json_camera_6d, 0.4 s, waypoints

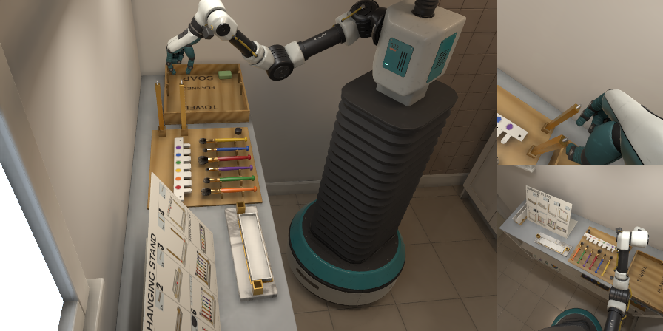R -223 -313 1411, -6 73 68, -99 5 -14, 17, tips 15 24 125, 15 69 125, 6 43 74, -10 40 66, -22 39 59. Base. Camera 1016, 6 -73 -68
{"arm": {"position": [-0.223, -0.313, 1.411], "rotation": [0.134, 0.678, -0.723, -0.989, 0.048, -0.139], "gripper": 0.017, "thumb": [0.015, 0.024, 0.125], "index": [0.015, 0.069, 0.125], "middle": [0.006, 0.043, 0.074], "ring": [-0.010, 0.040, 0.066], "little": [-0.022, 0.039, 0.059]}, "base": [0.000, 0.000, 0.000]}

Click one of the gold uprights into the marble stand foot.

{"arm": {"position": [-0.225, -0.315, 1.415], "rotation": [0.133, 0.676, -0.725, -0.989, 0.048, -0.138], "gripper": 0.017, "thumb": [0.015, 0.025, 0.125], "index": [0.015, 0.070, 0.126], "middle": [0.006, 0.043, 0.074], "ring": [-0.010, 0.040, 0.066], "little": [-0.021, 0.039, 0.059]}, "base": [0.000, 0.000, 0.000]}
